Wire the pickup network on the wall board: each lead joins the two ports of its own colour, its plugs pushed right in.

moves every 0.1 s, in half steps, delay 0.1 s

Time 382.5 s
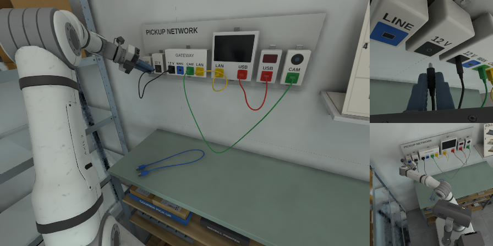C530 R459543447577552537563429468010e436503333

hold
hold
hold
hold
hold
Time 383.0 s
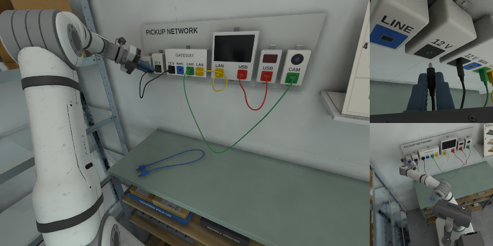C530 R460543447577552537563429468010e436504334

hold
R505498504500498500500
R506498510
R507500512500498500500
R506500512500498500500
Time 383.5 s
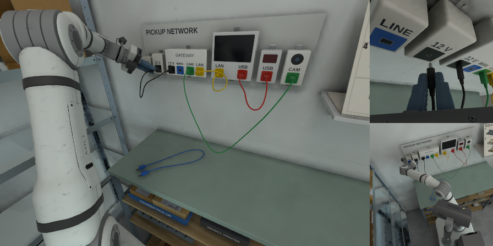C530 R461543448577552537563429469010e436504334

R506500512
R507498512
R507500517
R509500518
R508500515
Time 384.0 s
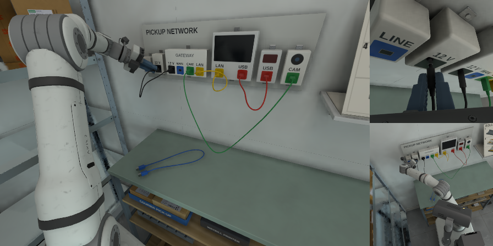C530 R462543452577552538563429469010e436505337

R509500518
R510500520503498499500
R514500522
R514500522
R515500525
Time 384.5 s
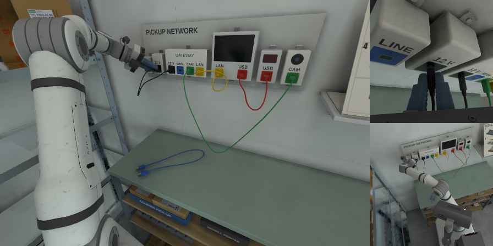C530 R463543453576553537564429469010e436507340

R512502521
R510502516
R508502511
R505502504
R502502501
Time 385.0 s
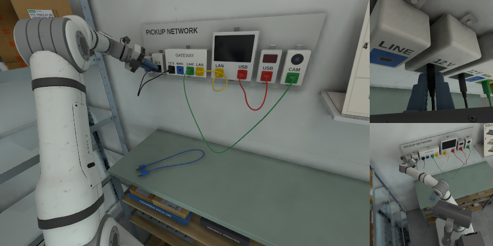C530 R463543453576552537564429469010e436507340

R501500498
hold
hold
R503500504
R506500507
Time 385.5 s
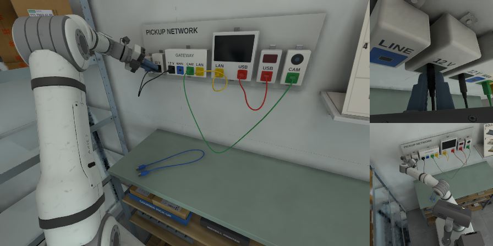C530 R463543453576552539564429469010e436506338

R509500513
R511500519
R512500521
R514500522
hold
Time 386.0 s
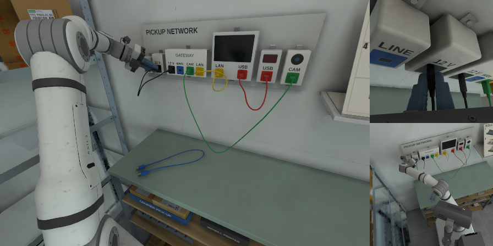C530 R463543453577553537564429469010e436507340

R511502519
R507502512
R506502505
R504500502
R501500498
hold
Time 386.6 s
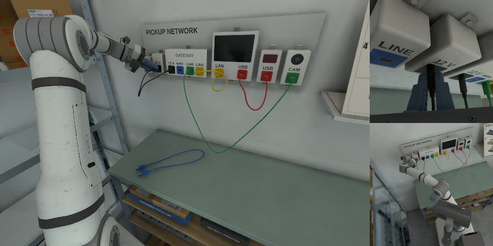C530 R463543454576552538564429469010e436506339

hold
R501500498500500500515
hold
hold
hold
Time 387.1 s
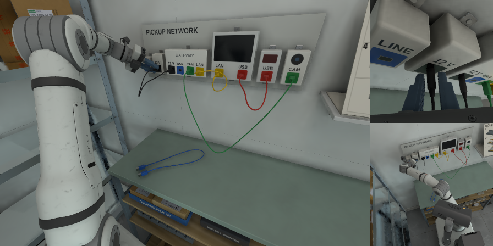C530 R463543453576552539564429469022e436506338

hold
hold
R493496497
R482488491
R462476477
R443466466
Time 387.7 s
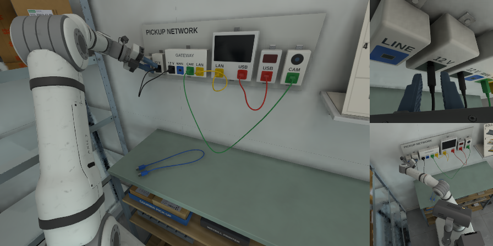C530 R461541452576552539564429469025e436506338

R429470453500492500500
R423486448499482502500
R423516434501466503500
R425544424502452505514
R437568419501446507500
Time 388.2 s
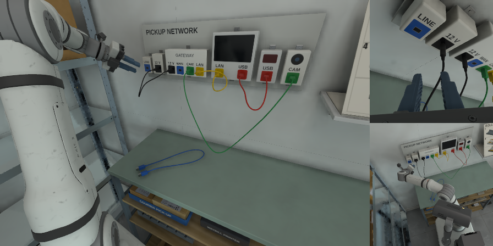C530 R442539439568552552569430480025e434499324

R452584420500444509500
R468600427498444510500
R478608430497444512500
R484616435492442512500
R487620439490440513500
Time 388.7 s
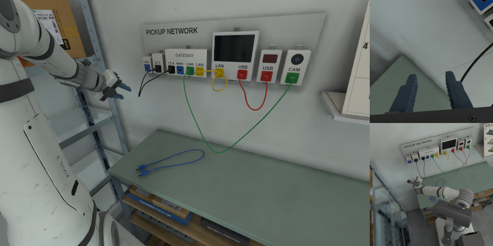C530 R432562419531556576575436517039e444493295

R490616447485440513500
R492608452483442512500
R498600457479442512500
R505596458476442513500
R514588458472444513500
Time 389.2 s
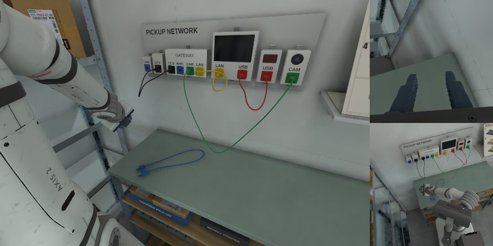C530 R431590406485568571560449562039e446493288

R523578460472446513500
R535570459471448515500
R547564458470448517500
R559560455470448517500
R568560450472448518500
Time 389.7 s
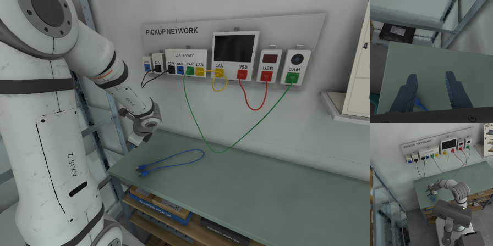C530 R440609395448578536528476593039e450495308

R571560449473450520500
R563560452475454519500
R539566465481464513500
R513568477489476508500
R496556489494488504500
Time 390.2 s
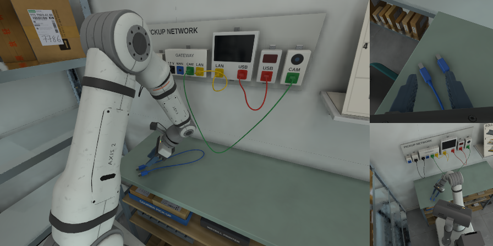C530 R455625383430571497493497600039e468506333

R491538496
R493518501
hold
hold
hold
R498498499500490500495
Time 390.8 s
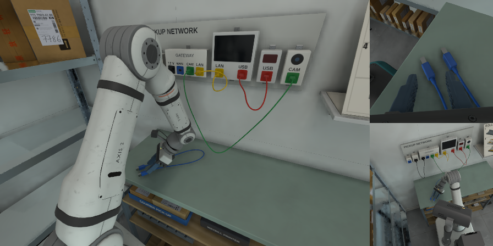C530 R453632382429571493490499599039e472511341

R496498500500478500500
R495500502498464499500
R495502502498456499500
R493504501498458499500
R488508497498466499500
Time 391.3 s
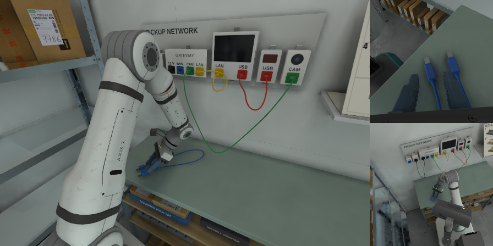C530 R453632382433571477468500595034e470513345

R484516492498480499500
R480520491
R483518490500498500500
R490512493501500498466
R495506497
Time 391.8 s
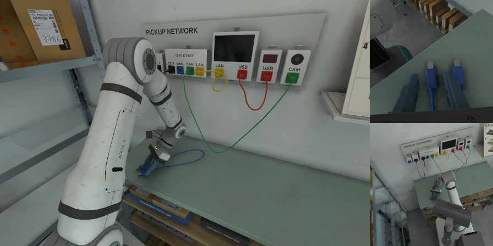C530 R449635381438571466452501588034e467516350

R498502499
hold
hold
hold
hold
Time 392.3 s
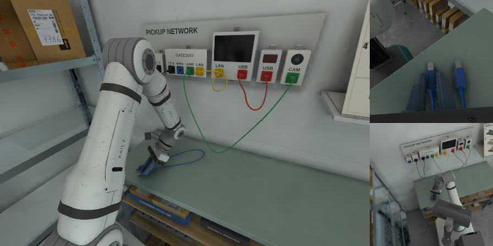C530 R448636380438571466453501588013e467516351

hold
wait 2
R500488500
R499474497
R496458489502496501500
R492450474502488501500
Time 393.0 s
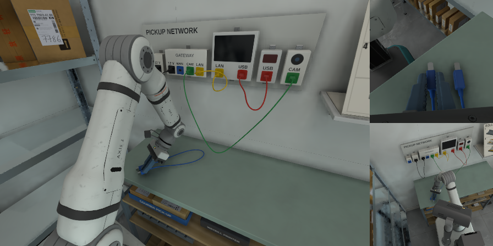C530 R448633380439571466453501588012e466515349

R486454445504472502500
R478464416504458502500
R475474404503448504500
R478478407501442507500
R481480418498440508500
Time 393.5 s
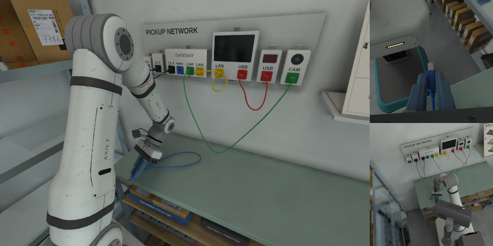C530 R444623363450571451427497569012e459506338

R485480429498438510500
R488480441495438511500
R491478454492440512500
R496478467490442511500
R500478478489444510500
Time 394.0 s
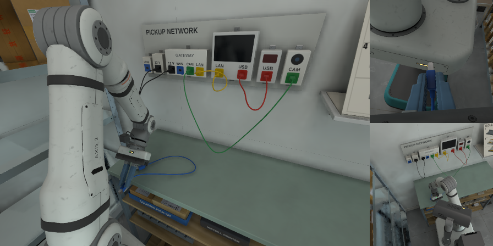C530 R441618347477565428403490522012e450503334

R503476488489444510500
R504476497489444510500
R504476506487444509500
R505476513485444508500
R505474522485444508500
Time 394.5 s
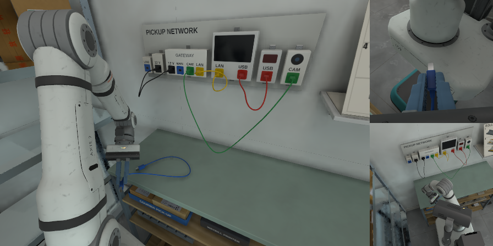C530 R441612346511556418405481474012e442504336

R504472529485444508500
R503472535483444507500
R502470543481444507500
R500470551481446507500
R498470555481446507500
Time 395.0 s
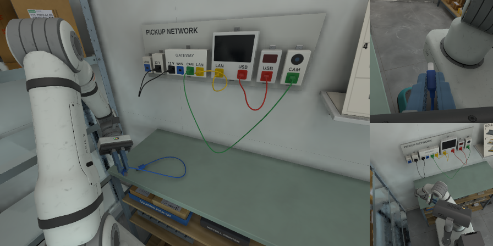C530 R442604355547546425430467436012e433506338

R496468560479446508500
R492464567475444506500
R490462573474444503500
R488462576474446503500
R487460578474448503500
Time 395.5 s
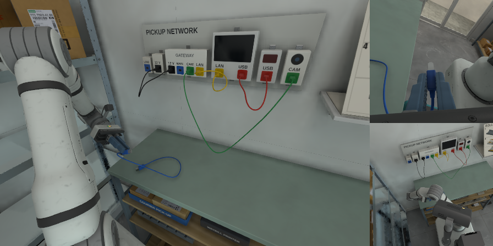C530 R440596372576536447468449420012e424509341

R485458582473448501500
R486454586471448500500
R486452591468450498500
R486448595466452497500
R487444598465452494500
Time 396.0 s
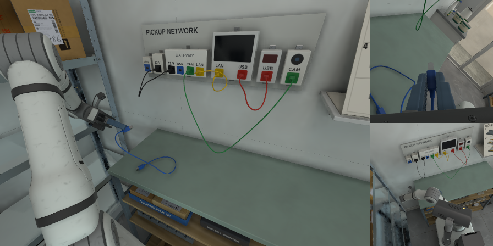C530 R436584394593527477503428430012e418512342

R489436601464454492500
R492430605461454488500
R496424611460456486500
R502420612459460483500
R508416608461464479500
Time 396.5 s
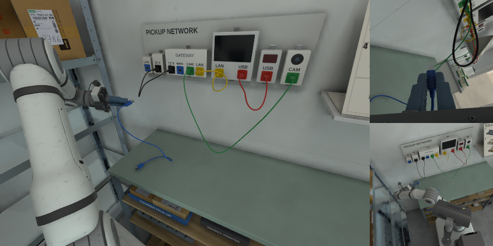C530 R433567421599515507517409463012e416514344

R514416606464468478500
R519416600466472477500
R526420594469476476500
R537436580475482482500
R544456561485490489500
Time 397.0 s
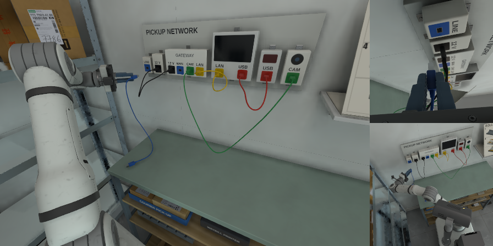C530 R437546447596502528504400495012e418516348

R539480539494494493500
R529494523
R514500509
hold
hold
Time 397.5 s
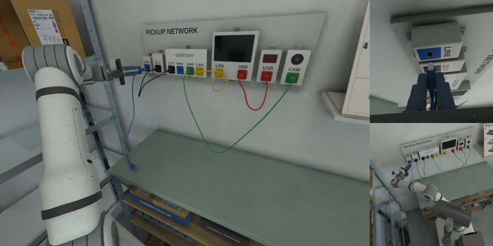C530 R444543455595499532500400500012e422518352

hold
R502500501
hold
hold
R501498503497500501500
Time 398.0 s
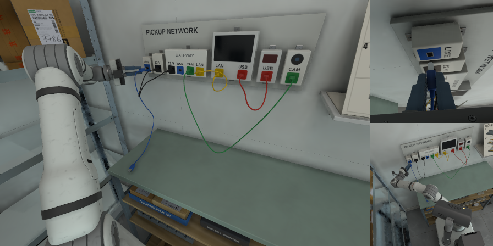C530 R444543455595500531500400500012e422518352

R503498508496500500500
R506500512
R506502512496500500500
R506500512
R506498512
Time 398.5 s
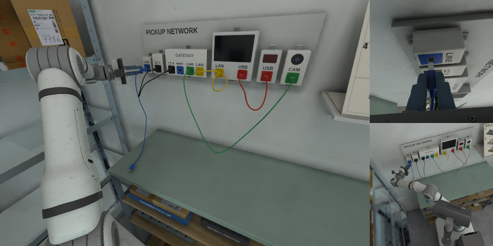C530 R445543457595501531500400503012e422519353

R508500515
R509500518
R511500519
R512500521
R512500521
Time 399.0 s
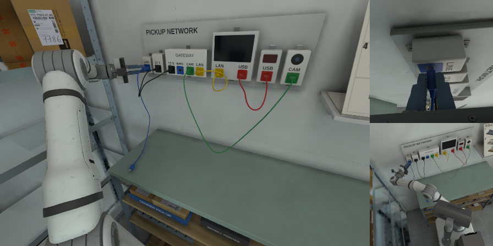C530 R447543460595501531500400503012e422521356

R513500524
R514500522
R513500519
hold
R512500517
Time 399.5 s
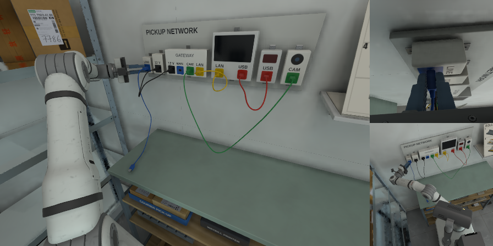C530 R447543461596501530500400503012e422523358

R508500511
R506500505
R504500502
R503500499
hold
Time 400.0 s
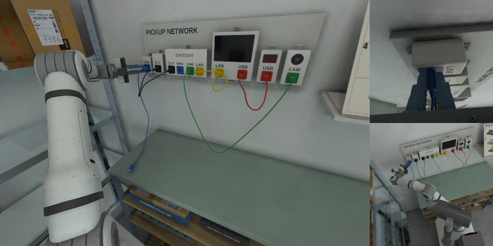C530 R447543461595501531500400503012e422522357

R501500498500498500500
hold
hold
R501500498500500500515
hold
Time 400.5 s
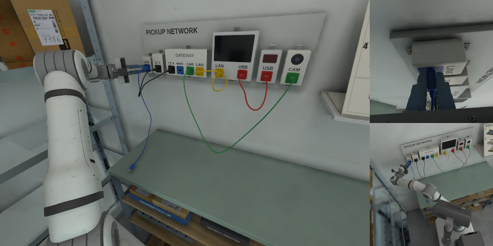C530 R447543461595500532499400503012e422521356

hold
hold
hold
hold
R490500498
R479500492
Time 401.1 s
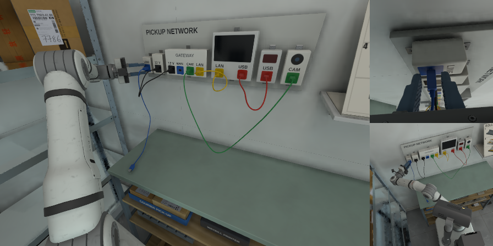C530 R447543461595500532499400503027e422521356

R460504481501502503500
R449510467506504505500
R449530454517512510500
R462552444527520517500
R479572441536526522500
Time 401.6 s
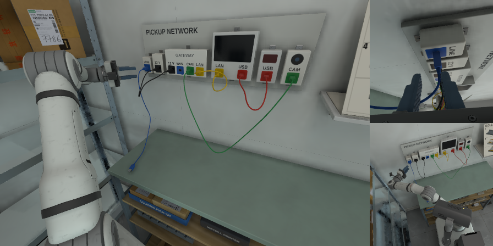C530 R437547453596503527505400494027e418521354

R491580440542530522515
R499582442544534523500
R504582444545534522500
R508580446546536520500
R512578448546536520500
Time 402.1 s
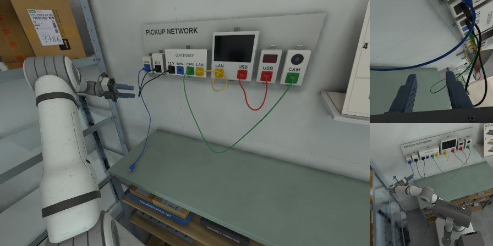C530 R436567438599516504516412455042e415524356

R512574451544538519500
R512570452543540516500
R509564453542542514500
R509562453541544511500
R509558453538546509500
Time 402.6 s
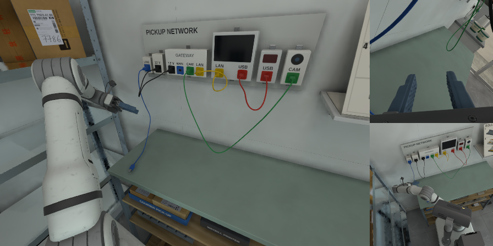C530 R438585426592533480505439421042e417526358

R505556456536548508500
R502552459535550506500
R498550457533550505500
R496548458530552503500
R492544461529554500500
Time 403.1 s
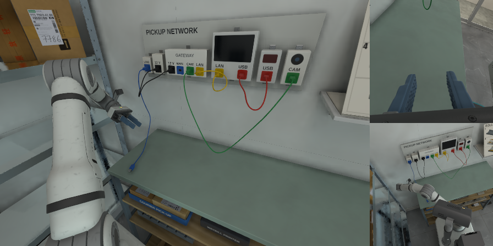C530 R439599414576547456471465411042e421527361

R490542464527554499500
R487542467527556499500
R484540468525556499500
R482540472523556498500
R482538474521556497500
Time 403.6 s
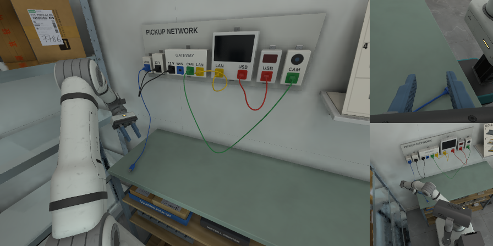C530 R436610405551559437430485430042e426527363

R480538477522556495500
R481540480522556495500
R482544482520552496500
R490554480514538498500
R497560479510524498500
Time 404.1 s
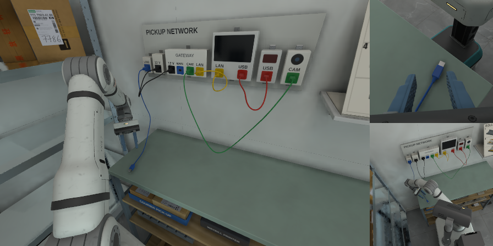C530 R432621400522570432405499468042e432526363

R500552482505512498500
R502536487
R501518494
hold
hold
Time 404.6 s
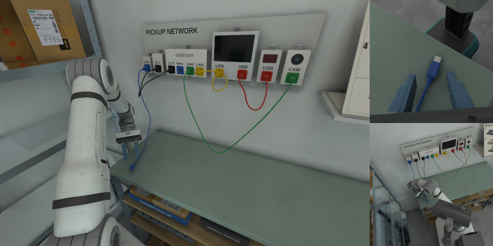C530 R432631396517572433403501476042e434527365

R498504495504498500500
R496508489508496497500
R498514481509494495500
R500520478507494494500
R503524479
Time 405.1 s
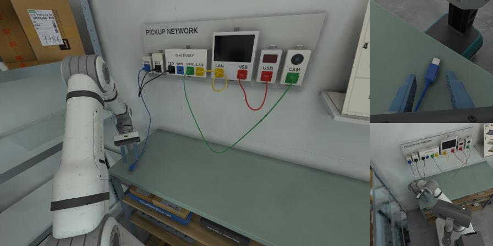C530 R431633393521575437404504473042e432525363

R506520483503500499500
R506516487
R504510491
hold
hold
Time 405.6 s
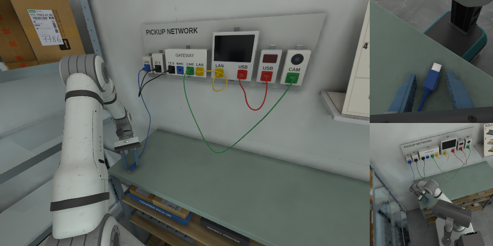C530 R433637390522576438404505472042e432525362

R500500500500500500460
R500500500500500500460
R500500500500500500460
hold
hold
R500500500500500500464
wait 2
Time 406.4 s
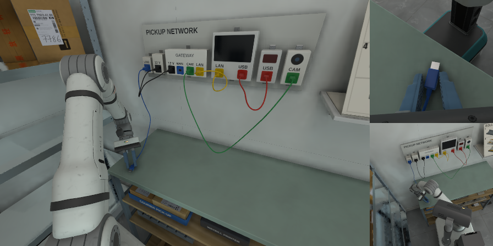C530 R433637390522576438404505472018e432525362

hold
hold
hold
hold
hold
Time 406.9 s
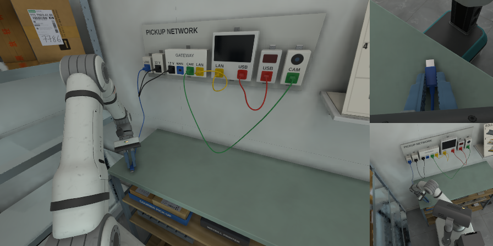C530 R433638390522576438404505472015e432525362

R500490500
R500476500
R501456498500496500500
R504444495499488502500
R510436494501474503500
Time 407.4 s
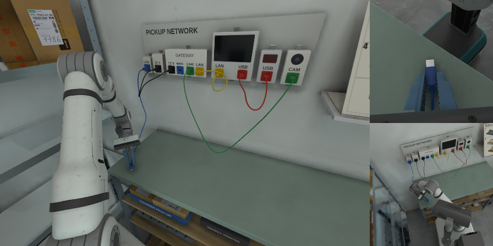C530 R433633390522576438404505471015e432522360

R518434491501460503500
R519432487499450502500
R518430484499444502500
R518428482499442502500
R518424480502442501500
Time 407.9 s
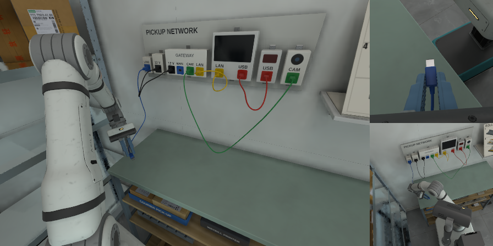C530 R437616388540577450420503440015e431511346

R520422481502442501500
R522422482501442503500
R527422486499442502500
R530422488501442503500
R534424494500442504500
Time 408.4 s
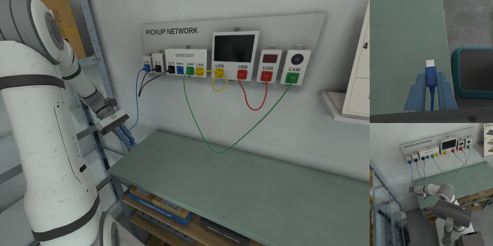C530 R441598383557578474456502410015e435499322

R538424498500442504500
R544426505498442504500
R547426513498442504500
R551426522498442504500
R555426533498442504500
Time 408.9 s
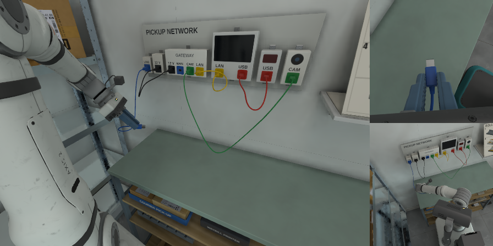C530 R452577384558581507511500401015e444493297

R559422544499444502500
R561418553500446500500
R564418566499448497500
R562422574500450496500
R561428582502452496500
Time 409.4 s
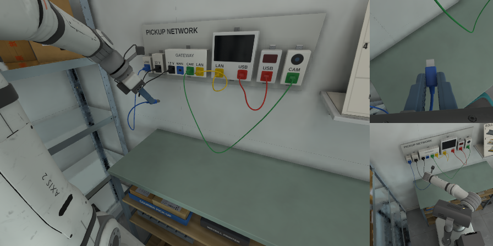C530 R467557396546583531557500418015e446493285

R557432589502454496500
R550442599504456497500
R540456606504458497500
R534478596504468497500
R527496577504478497500
